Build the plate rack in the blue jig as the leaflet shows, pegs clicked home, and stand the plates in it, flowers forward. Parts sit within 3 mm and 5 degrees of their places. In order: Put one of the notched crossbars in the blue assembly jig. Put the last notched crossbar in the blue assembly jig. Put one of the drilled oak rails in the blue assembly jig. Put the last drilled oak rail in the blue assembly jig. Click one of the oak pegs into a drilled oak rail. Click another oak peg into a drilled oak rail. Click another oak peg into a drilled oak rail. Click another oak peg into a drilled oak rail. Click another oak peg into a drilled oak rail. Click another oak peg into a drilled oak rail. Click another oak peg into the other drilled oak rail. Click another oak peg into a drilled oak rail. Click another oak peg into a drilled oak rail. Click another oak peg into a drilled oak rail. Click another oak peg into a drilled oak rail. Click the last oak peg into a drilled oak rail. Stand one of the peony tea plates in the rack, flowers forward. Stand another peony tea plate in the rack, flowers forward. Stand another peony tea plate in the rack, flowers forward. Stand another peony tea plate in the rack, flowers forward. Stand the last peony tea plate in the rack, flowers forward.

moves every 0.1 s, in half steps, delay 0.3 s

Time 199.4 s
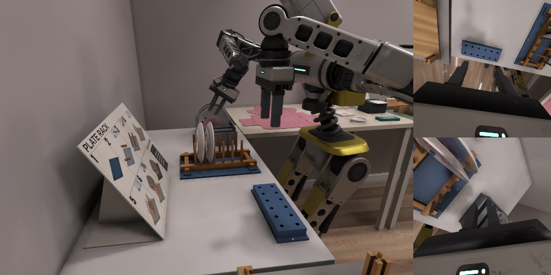C521 R502566498454587520421450536020e522496557 L534546392499600500490500600061e593519361

R504500582498552497503
R505500579498552497500
R505500579499552498500
R506502578497552499500
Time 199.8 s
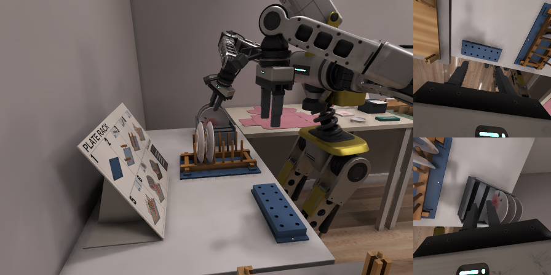C521 R503567519469588537444452567020e525497567 L534546392499600500490500600061e593519361

R506502573497548499500e527508552
R505500557499538498500e522502536
R503498537500526500500
R501500516
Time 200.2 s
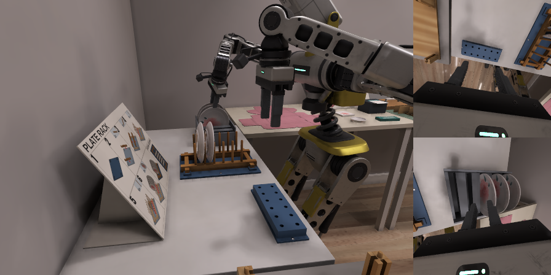C521 R504567535486589543473454585023e529500579 L534546392499600500490500600061e593519361

hold
R500500500500500500500
R500500500
R499504503
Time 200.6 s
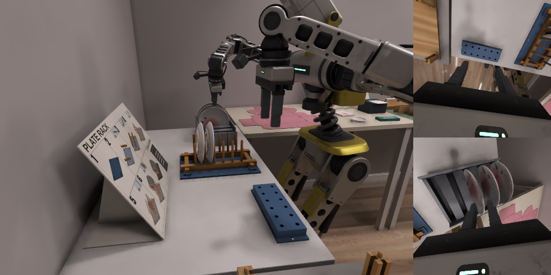C521 R505567544495589544491455589023e533500585 L534546392499600500490500600061e593519361

R498522511
R499540520
R498544523
R498538518500500500477
R499522510
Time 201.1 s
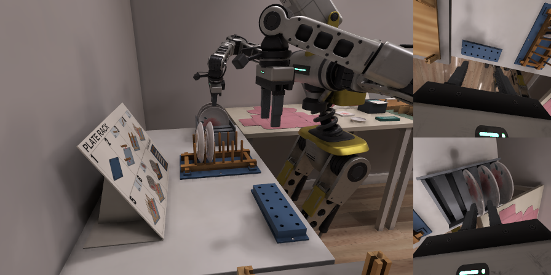C521 R505569545495589544491455589023e533501586 L534546392499600500490500600061e593519361

hold
hold
R500496500
R500474500
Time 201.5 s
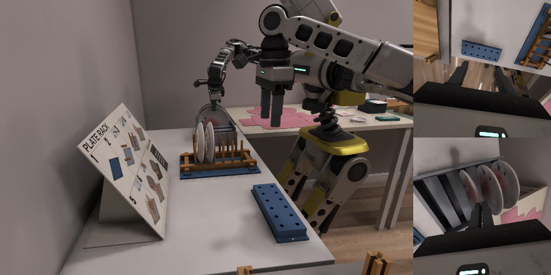C521 R505576549496589544491455589003e534505588 L534546392499600500490500600061e593519361

R500442500500500500500
R500412500
R499394496e520458501
R501390480e513448484
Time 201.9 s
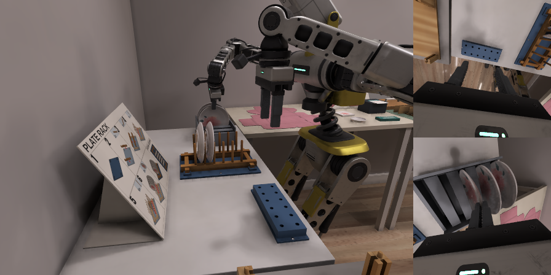C521 R505573549496590544491456589003e534505589 L534546392500600500490500600061e593519361

R503398462500496500500e509434467
R502428453501478502500e503444462
R499458448504460502500e497464466
R499480441503448501500e489478466
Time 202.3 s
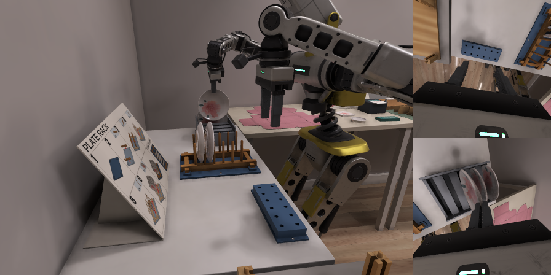C521 R505551546496590544491456589003e538496588 L534546393500600500490500600061e593519361

R498488429503444501500
R500494418504444502500
R502498410504444502500
R502500407501442502500
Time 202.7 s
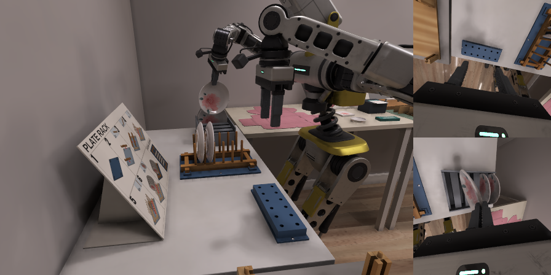C521 R505543536484589543469455583003e537487581 L534546393499600500490500600061e593519361

R502500407501442502500
R502498407502444503500e486490447
R501498405502444503500e489490447
R503498404502444503500e489494452
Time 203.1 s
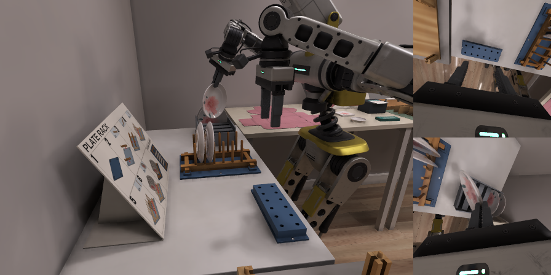C521 R505542515465588532435452559003e533485570 L534546392500600500490500600061e593519361

R504498406499444503500e489500455
R506498405499442503500e484512458
R504500406499444503500e480518460
R505506417499448503500
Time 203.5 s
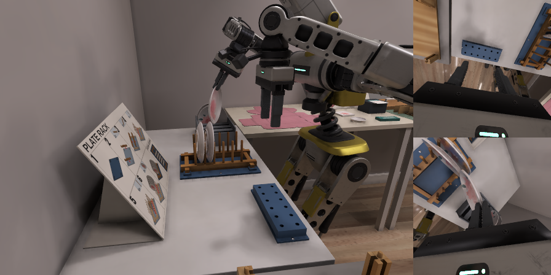C521 R506542495452586516418450526003e530483558 L534546392500600500490500600061e593519361

R504510435499456503500
R504522459499474503500
R503532479
R502526492
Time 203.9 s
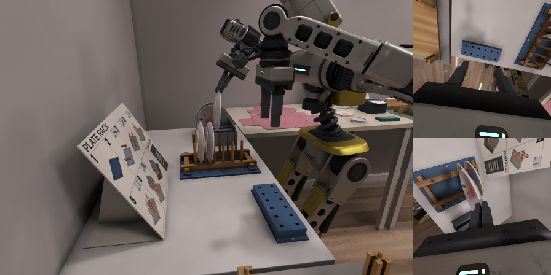C521 R507543476448586495415448492003e526486550 L534546392499600500490500600061e593519361

hold
hold
R499498503
R499502503
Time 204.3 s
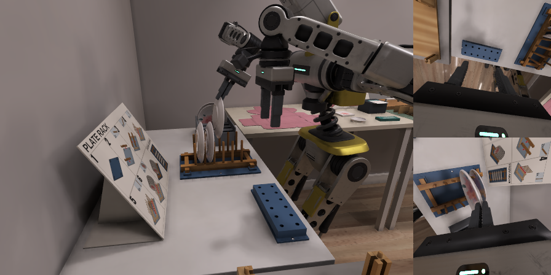C521 R507548471448585491416448486003e524489546 L534546392499600500490500600061e593519361

R501518502
R503538501
R502558499
R502570499
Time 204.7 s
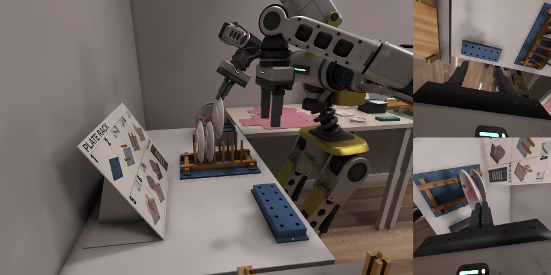C521 R507548472448585491416448486003e524489547 L534546392499600500490500600061e593519361

R502570499
R503562501
R501544502e494514492
R498526501
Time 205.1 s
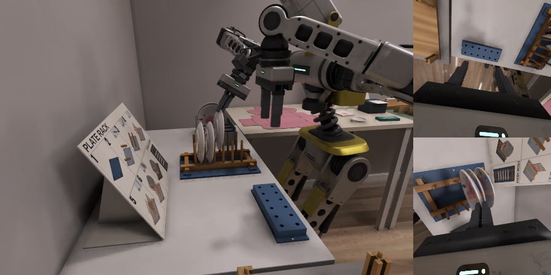C521 R507562471448585491416448486003e522494544 L534546392499600500490500600061e593519361

R497514499
R497512499
R499508498
R500502500
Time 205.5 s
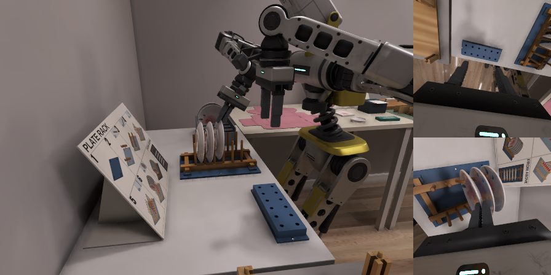C521 R507570472448585491416447486003e520498542 L534546392499600500490500600061e593519361

hold
hold
hold
R500498500501500502514
hold
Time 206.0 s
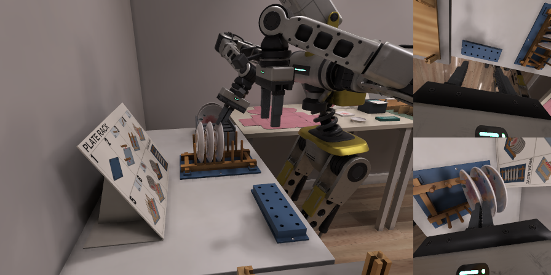C521 R507572472448585492416448486003e519500542 L534546392499600500490500600061e593519361

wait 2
R503498501
R514480503
R522464512499502498500
R513470542499520498500
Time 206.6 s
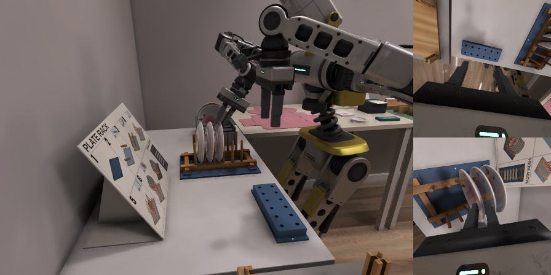C521 R507572472448585492416447486017e520499542 L534546392499600500490500600061e593519361

R500488575499540498500
R490500593501550497500
R489502599501554497503
R489500599501554497500e508498552
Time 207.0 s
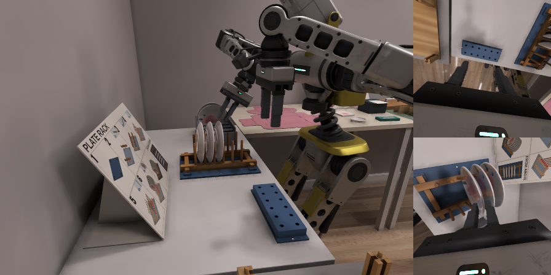C521 R510566475448585494415448491017e521496545 L534546392499600500490500600061e593519361

R491500598501554497500e512496554
R493500597498554497500e515500558
R493502597498552497500e517504561
R493500597501552497500
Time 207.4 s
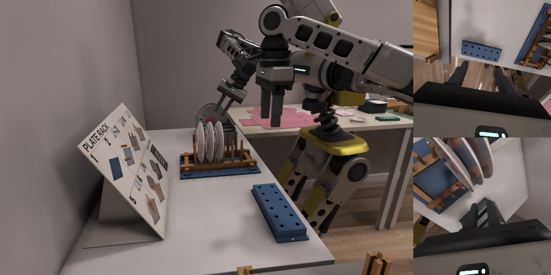C521 R508566496451586514417449524020e522496556 L534546392499600500490500600061e593519361

R493502597501554497500
R493500594499554498500
R494500595499552498503
R494500595499552498500
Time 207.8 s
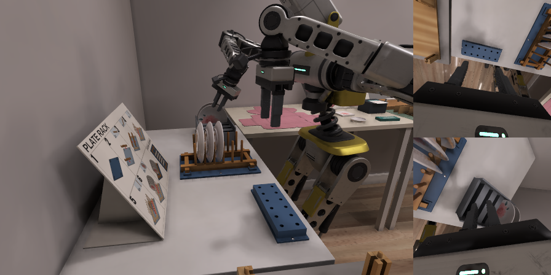C521 R506567517462587530432451555020e526496569 L534546392499600500490500600061e593519361

R495500593499552498500
R495500590497552499500e538514556
R496500584497548499500e537512548
R496500565499538498500
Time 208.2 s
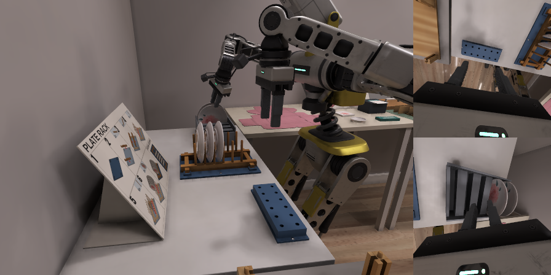C521 R505567537478588541458453578023e532500583 L534546392499600500490500600061e593519361

R497500543500524500500
R499500520501512502500
R499500506
R498500501500500500500
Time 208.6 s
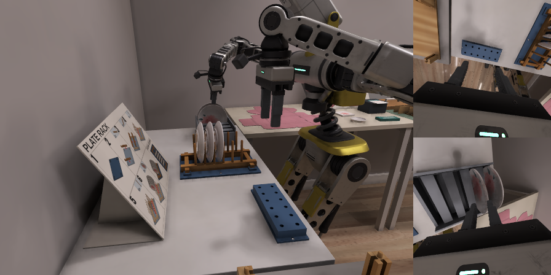C521 R504567553492589544484455588023e539503593 L534546392499600500490500600061e593519361

hold
hold
R499522510
R499542520497500499500
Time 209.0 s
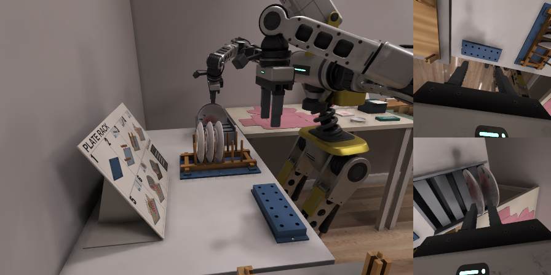C521 R504567557495589545491455589023e540504595 L534546392499600500490500600061e593519361

R498546523
R499538520500500500477
R498522511
hold
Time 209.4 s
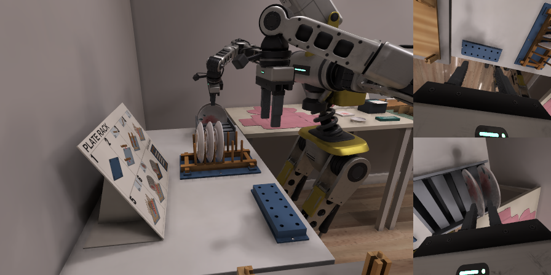C521 R504571559496590544491456589023e541506596 L534546392499600500490500600061e593519361

hold
R500496500
R500474500
R500444500
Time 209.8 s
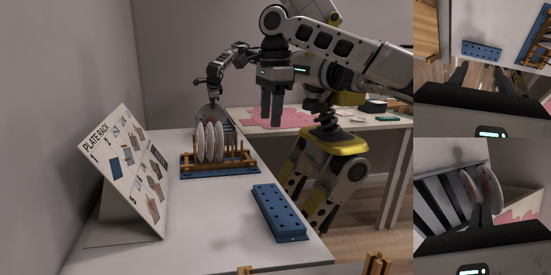C521 R503576562496590544491456589003e542509598 L534546392499600500490500600061e593519361

R500416500e515472504
R500398500e516460499
R502390492
R504394481500498500500
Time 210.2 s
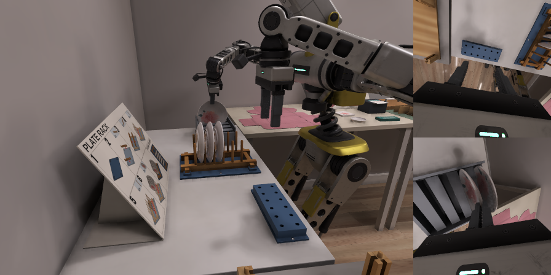C521 R503569562496590544491456589003e543507598 L534546392500600500490500600061e593519361

R506414462500488500500e499448474
R506436445503476501500e495444465
R507460435504462502500e492452462
R507478428503450501500e494456463
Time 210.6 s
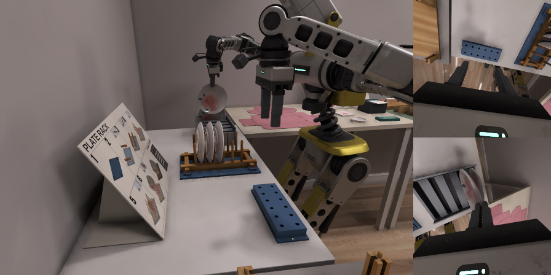C521 R504546559495590543490457589003e545499597 L534546392500600500490500600061e593519361

R509490417503446501500e490458456
R510496404504446502500e482464447
R512498396502444503500e475472442
R514500395501444502500e475476442
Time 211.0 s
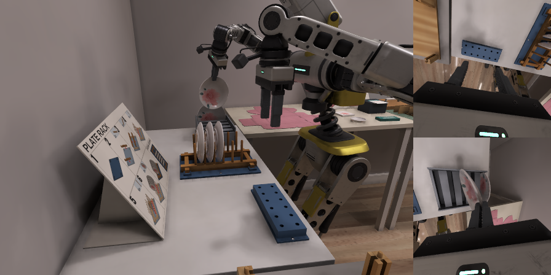C521 R505539545482589542464454581003e544488589 L534546393499600500490500600061e593519361

R514500395501446502500e478480438
R514500395501446502500e479482437
R515498393502444503500
R515498393502444503500
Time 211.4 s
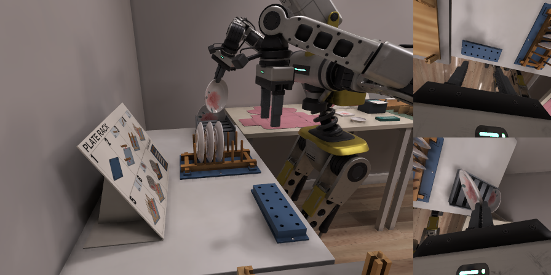C521 R508538523465588532435452559003e539481577 L534546392499600500490500600061e593519361

R515500393499444503500
R515498393499444503500
R514498399499446503500
R512502407499448503500
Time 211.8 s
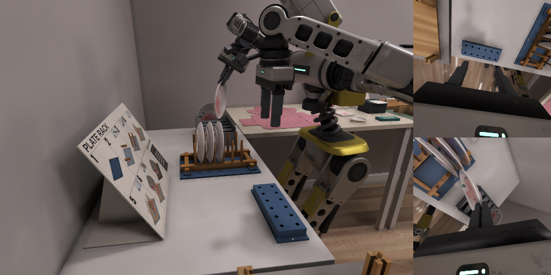C521 R511538500453587516418450527003e535478564 L534546392499600500490500600061e593519361

R512518425499458503500
R510534440499472503500
R506542462498486501500
R502540484
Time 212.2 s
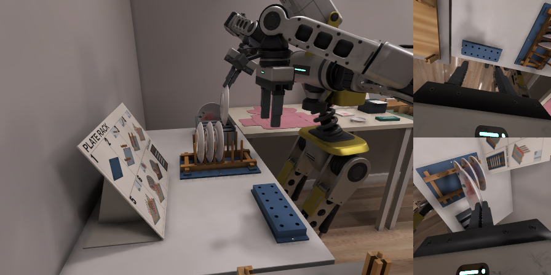C521 R514539479448586497415448494003e531479552 L534546392499600500490500600061e593519361

R501524497
hold
hold
hold
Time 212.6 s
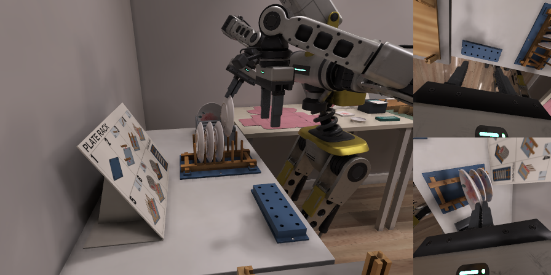C521 R515547472448585491416448486003e528483545 L534546392499600500490500600061e593519361

hold
hold
R500498500501500502500
R498498501
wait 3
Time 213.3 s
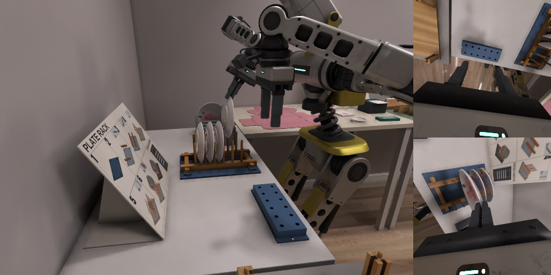C521 R515548472448585491416448486003e528483545 L534546392499600500490500600061e593519361

R503518501
R506540501
R504560502
R503570501
R500570500
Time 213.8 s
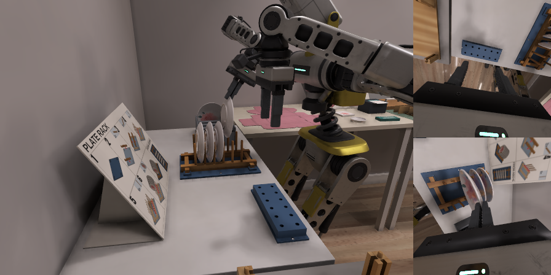C521 R515549472448585492416447486003e527484545 L534546392499600500490500600061e593519361

R500562500
R500544500
R500528500
R500518500
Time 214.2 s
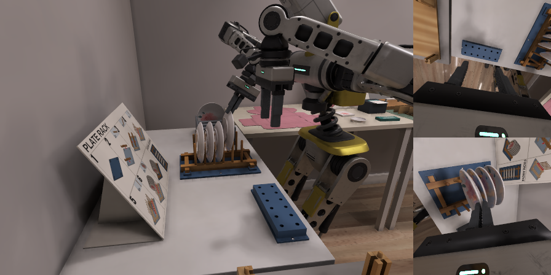C521 R516563473448585492416447486003e524490541 L534546392499600500490500600061e593519361

R497514499
hold
hold
hold
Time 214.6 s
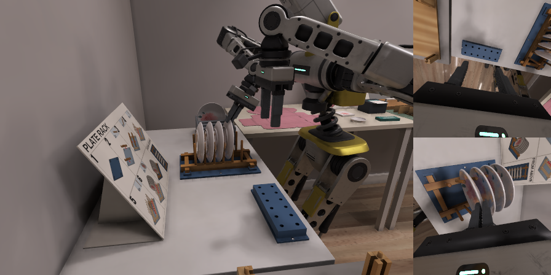C521 R516571473448585492416447486003e522494539 L534546392499600500490500600061e593519361

R500500500500500500514
hold
hold
hold
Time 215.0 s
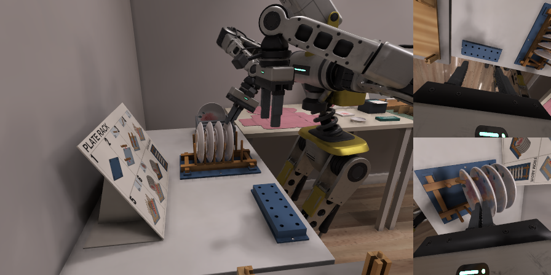C521 R515572472448585492416447486003e522495538 L534546392499600500490500600061e593519361

R507488503
R519468507
R517464529500510500500e513470520
R501480569500532500500e509478542
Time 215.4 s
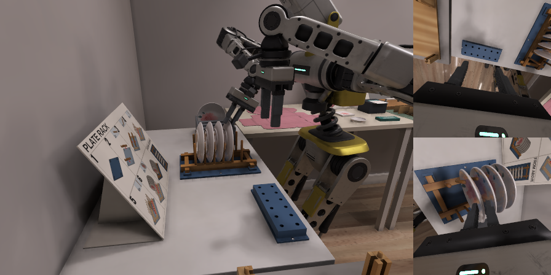C521 R515572472448585492416448486017e522495538 L534546392499600500490500600061e593519361

R484496598501548497500e506490556
R477502609499552496500
R478500611501552497503
R481500612501552497500
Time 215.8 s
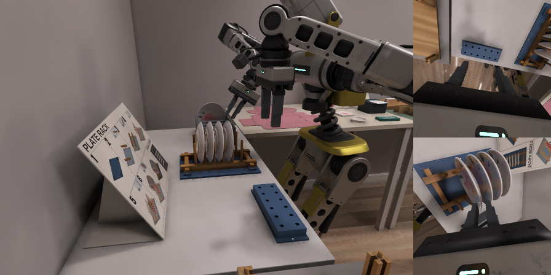C521 R517566482448585499415448499017e524490543 L534546392499600500490500600061e593519361

R481500612501554497500
R480500610499554498500e524506578
R481500609499552498500e529506579
R481500609499552498500e532512580
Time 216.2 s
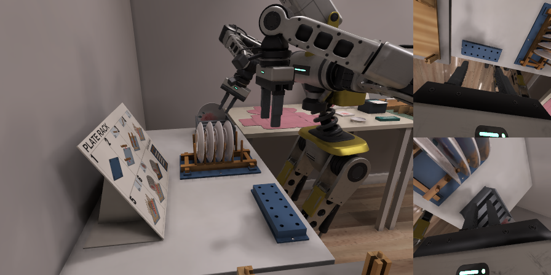C521 R513566506453587518419450532020e525491559 L534546392499600500490500600061e593519361

R481502609499554498500e535518578
R481502609499552498500e540522574
R483500608499552498503
R485498607499552498500
